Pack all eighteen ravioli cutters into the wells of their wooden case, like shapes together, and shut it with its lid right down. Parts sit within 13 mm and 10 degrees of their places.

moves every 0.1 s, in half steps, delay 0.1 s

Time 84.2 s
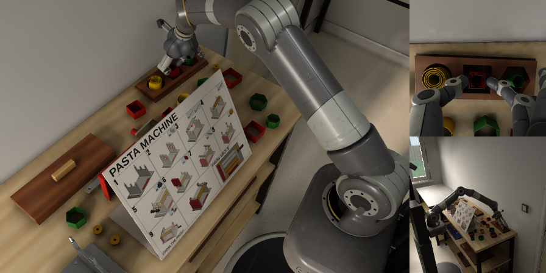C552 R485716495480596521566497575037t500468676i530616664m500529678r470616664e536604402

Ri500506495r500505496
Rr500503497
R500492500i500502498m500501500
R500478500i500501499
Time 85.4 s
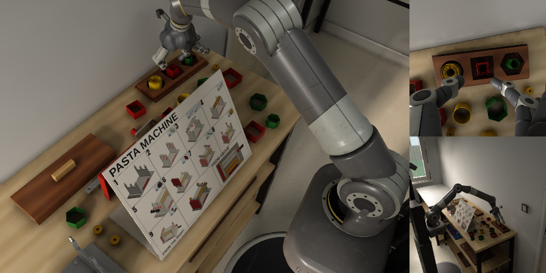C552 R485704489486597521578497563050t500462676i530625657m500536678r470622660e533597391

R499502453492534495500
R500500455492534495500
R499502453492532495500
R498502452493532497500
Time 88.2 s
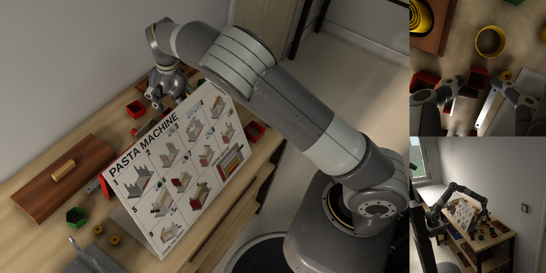C552 R484718445503600499593496463050t500462676i530625657m500536678r470622660e519600367

hold
hold
Rt500509500m500491500r500503497
Rt500502499i500499501m500497499r500502498
Rt500503499i500496504m500497499r500501499
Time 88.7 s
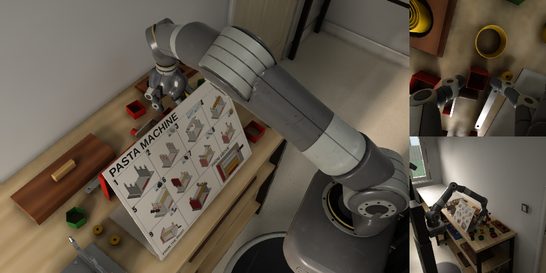C552 R484718445503600499593496463044t500465676i530625657m500533678r470621660e519601368

Rt500505500i500500501m500495500r500504497
Rt500504500i500501499m500496500
Rm500496501
Rt500500501m500499500
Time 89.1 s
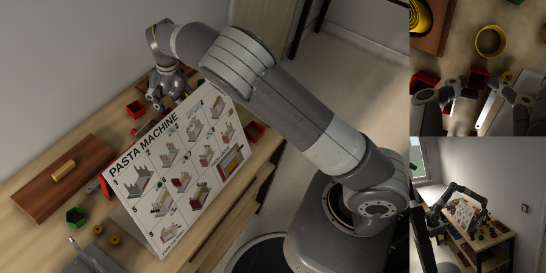C552 R484718445503600499593496463037t500468676i530623658m500529678r470623658e519601368

Rt500501500i500500499m500497500r500498502
R500492500i500499501r500495504
R500478500t500503499i500499501m500496499
R500460500500498500500
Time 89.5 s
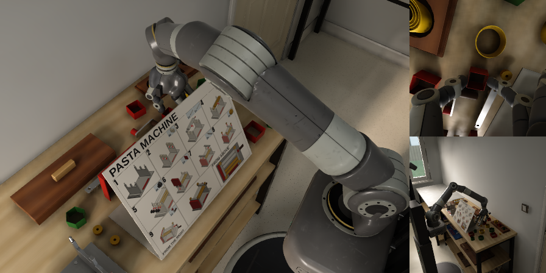C552 R484717445503600499593496463035t500468676i530620662m500527678r470621660e519600367

R500444500500496500500t500503499i500500499r500496503
R502448503500488500500t500502500i500499500
R501468506500484500500t500500501i500505496r500506495
Rt500501500i500502498m500498500r500504497
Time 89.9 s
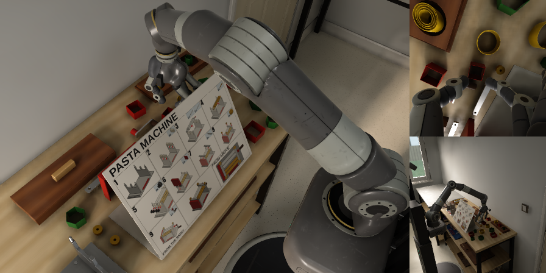C552 R485706445503600499595497469030t500471675i530619661m500525677r470617663e523595366

Rt500500501i500505496m500501501r500507494
R500500500t500501500i500502499m500499500r500503498
R500502500501502502500t500499500m500502500
R500510500501506502500t500495500m500506500
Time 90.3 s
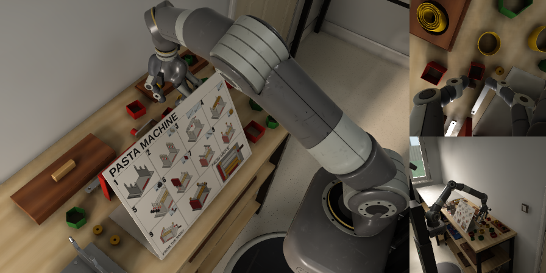C552 R485706445503600499596497471030t500471676i530625657m500525678r470624657e523595366

R498516497499512503500t500491500i500500499m500510500
R498522497499516503500t500491500m500510500
R499522498502514503500t500494500i500503497
R499520498502512503500
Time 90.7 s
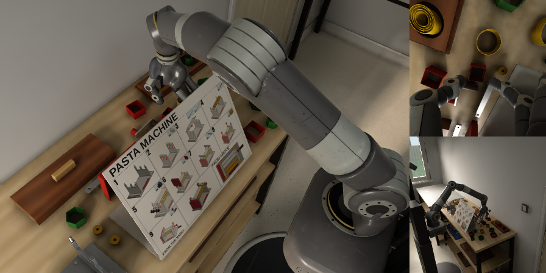C552 R484710445501600499593499462047t500464676i530621661m500534678r470625657e522596366

R499512498
R500504500500502500500
Ri500505496
hold
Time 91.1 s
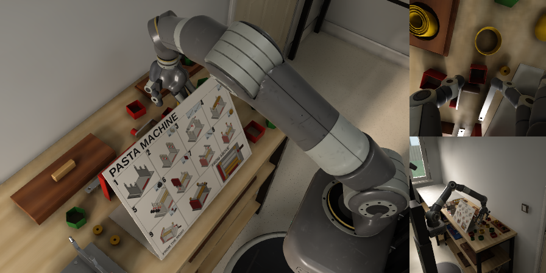C552 R484712445500600500591500458050t500462676i530622660m500536678r470624657e521597366

Ri500503497
R500506500
R501514497i500499500
R501522497
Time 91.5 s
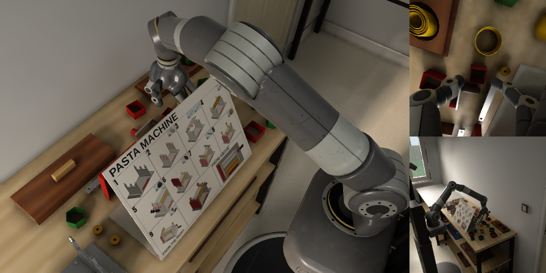C552 R484713445500600500591500458050t500462676i530625656m500536678r470624657e521597366

R500524500
R500520500i500501500
R500516500i500500501
R500510500i500500501
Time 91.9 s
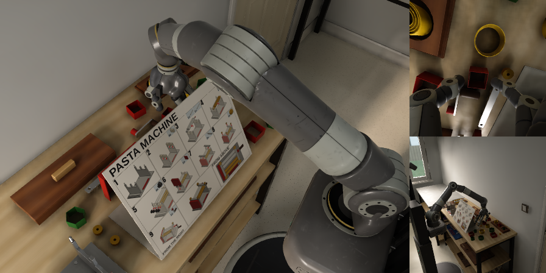C552 R484718444500600500591500458051t500462676i530626656m500536678r470624657e520599366

hold
hold
Rt500502500m500499501
Rt500510500m500491501
Rt500502500m500497500r500499501
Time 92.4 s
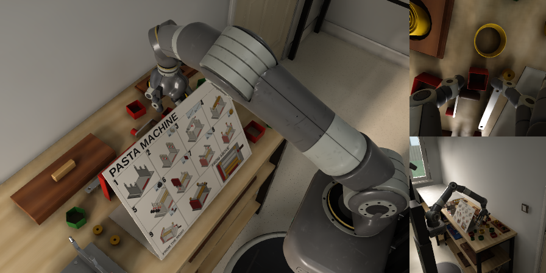C552 R484718445500600500591500458050t500462676i530624658m500536678r470624657e519600367

Rt500501500r500500499
Rt500505500m500494500
Rt500503499i500499500m500495499r500499501
Rt500501500i500501499m500499500r500501499
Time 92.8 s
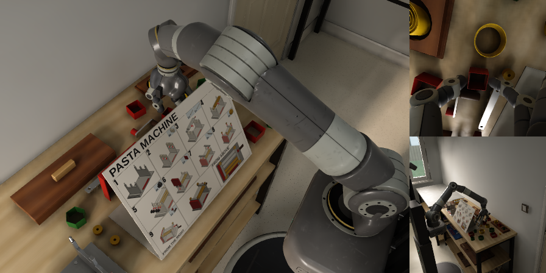C552 R484718445500600500591500458042t500466676i530624658m500532678r470623658e519600367

Rt500501500m500499500
Rt500503499i500502498m500497499r500497502
R500490500i500500499m500496499r500495504
R502474499i500499501r500496504
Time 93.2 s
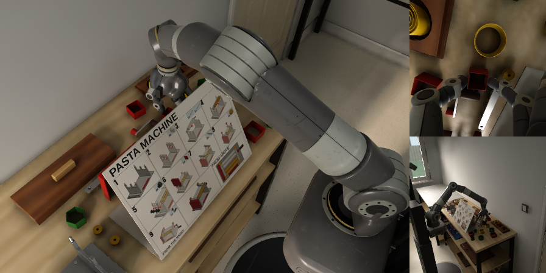C552 R484718445500600500591500458037t500469676i530622660m500529678r470623658e519600367

R500456500t500502500r500497503
R501444502i500502499r500496504
R501446513500502500500r500496503
R501456528500504500500
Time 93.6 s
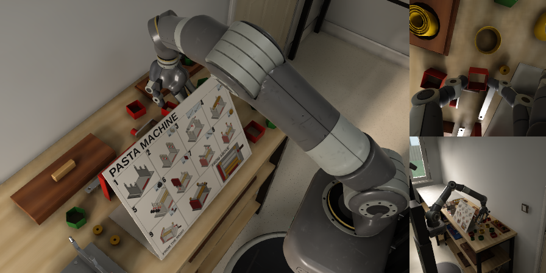C552 R484710445500600500591500458036t500469676i530620662m500528678r470619662e522596365

R500470549500506500500i500498501r500500499
R500482568499508498500i500497502r500499500
R501488584497510499500i500496503
R503492595498512501500
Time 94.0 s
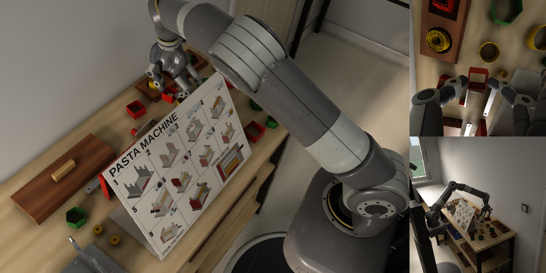C552 R484702455500600500589500454036t500469676i530618663m500528678r470616663e523597371

R503494599501512502500
R500494599501512502500
R500496594501512502500
R501500589501510502500
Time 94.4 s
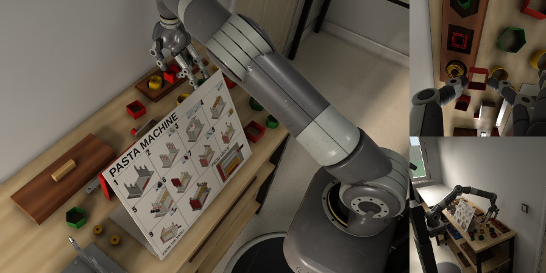C552 R484700476501600499584499446036t500469676i530615665m500528678r470615664e523609389

R502508572501508502500
R502518553501506502500
R500524533
R499528517
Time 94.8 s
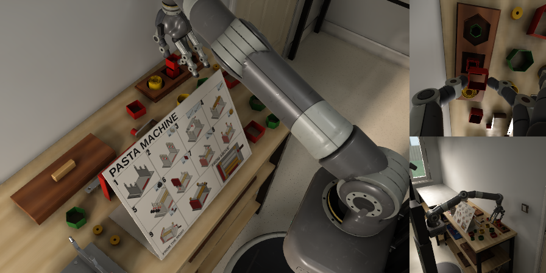C552 R485702492501600499580499441036t500469676i530615665m500528678r470615664e526622404

R499522506
R500510500503502501500
hold
hold
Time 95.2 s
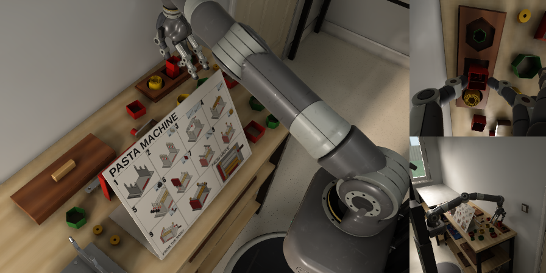C552 R485707495500600500580499440036t500469676i530615665m500528678r470615664e526626406

R497498502
R495500503
R495504503500498500500
R497508502
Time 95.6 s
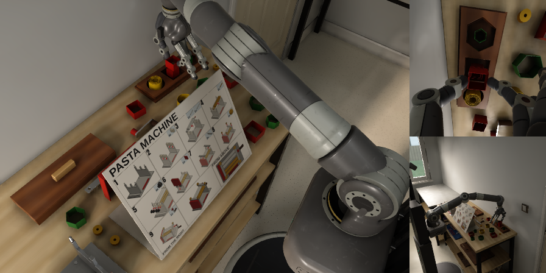C552 R484706495500600500580500440036t500469676i530615665m500528678r470615664e526626406

R498506501
R498504501
R500504500
R500508500
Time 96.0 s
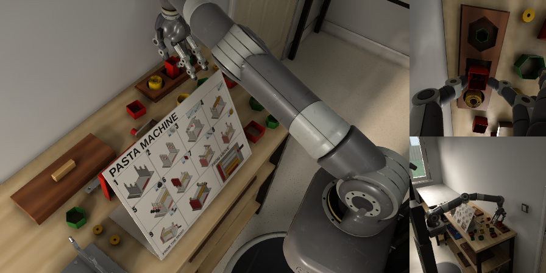C552 R484708495500600500580500441036t500469676i530615665m500528678r470615664e527627407

R500510500
R500514500
R500518500
R500522500501502502500
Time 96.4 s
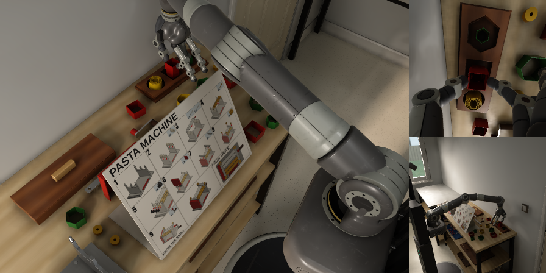C552 R484710495500600500580500440036t500469676i530615665m500528678r470615664e526628407

R500522500
R501520502500500500500
R501514502
R500508500
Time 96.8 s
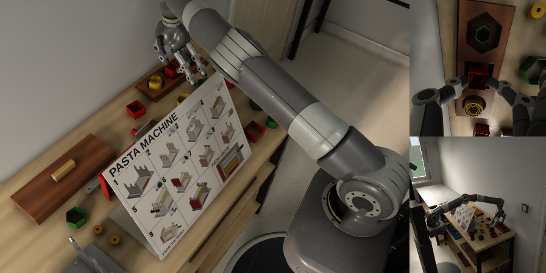C552 R484715496500600500580500440036t500469676i530615665m500528678r470615664e526630407

hold
hold
R501500502
hold
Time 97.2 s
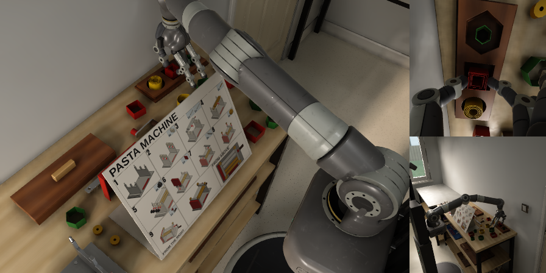C552 R484716495500600500580500440036t500469676i530615665m500528678r470615664e526630407

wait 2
Rt500501500m500499500
Rt500501500m500499500
R500498500t500498500m500502500
Rt500497500m500503500
Rt500495500m500504500
Rt500495500i500502499m500504500r500502499
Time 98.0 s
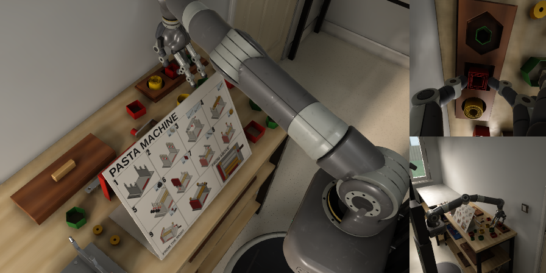C552 R484716496500600500580500440039t500468676i530615665m500530678r470615664e526630408

Ri500505496r500505496
Ri500507495m500502500r500507495
Ri500506495r500506495
Ri500505496r500505496
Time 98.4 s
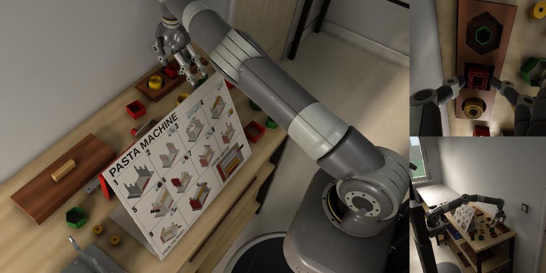C552 R484716496500600500580500440047t500463676i530619662m500534678r470619661e526630408

R500492500i500503497
R500480500
R500464496500498500500
R499450491500496500500i500504496
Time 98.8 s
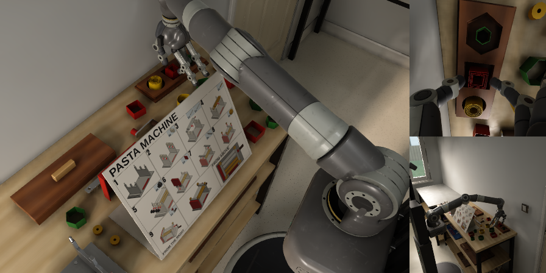C552 R484714496500600500580500440048t500463676i530622659m500534678r470624657e526629407

R497454483502490499500i500505496
R494470475502482496500
R488484465504476495500
R485492460507470496500i500501499
